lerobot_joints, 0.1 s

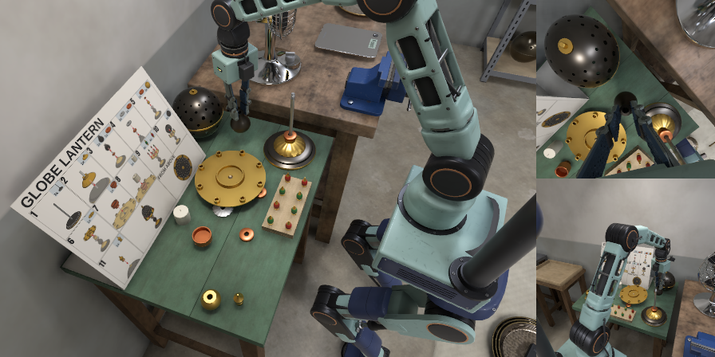R joints 4 31 -2 88 1 61 13, 567 -52 125, 1 0 -100, -34 -94 0, 23. Torso joints 255. Camera 136 575 799, 29 -54 -79, -88 -48 0
{"j1.pos": 4.2, "j2.pos": 30.5, "j3.pos": -1.9, "j4.pos": 88.0, "j5.pos": 1.2, "j6.pos": 60.9, "j7.pos": 13.4, "grip.pos": 17, "t1.pos": 254.8}

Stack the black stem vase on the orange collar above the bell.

{"j1.pos": 4.8, "j2.pos": 24.4, "j3.pos": -2.2, "j4.pos": 89.6, "j5.pos": 1.0, "j6.pos": 65.7, "j7.pos": 12.5, "grip.pos": 13, "t1.pos": 254.9}
